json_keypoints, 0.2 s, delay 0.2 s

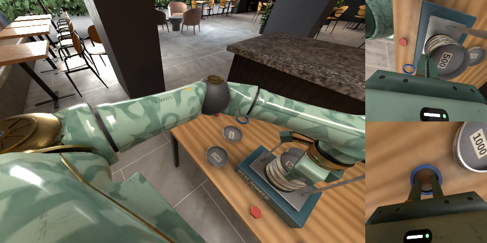R 588 -503 16, 23 -12 -97, -46 -89 1, 24. L 474 -125 178, 0 -2 -100, 97 -26 0, 4. Base. Camera 159 50 575, 51 43 -74, 64 -77 0
{"right": {"points": [561.3, -487.8, 132.0, 598.5, -483.0, 15.9, 578.4, -522.2, 16.2]}, "left": {"points": [473.6, -122.8, 298.2, 485.5, -127.8, 178.2, 461.9, -121.5, 178.1]}, "base": [0.0, 0.0, 0.000]}

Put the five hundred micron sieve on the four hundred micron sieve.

{"right": {"points": [561.1, -487.6, 132.2, 604.1, -470.6, 16.1, 572.5, -533.5, 16.5]}, "left": {"points": [474.2, -123.1, 298.6, 495.2, -130.5, 178.7, 453.3, -119.2, 178.5]}, "base": [-0.1, 0.1, 0.000]}
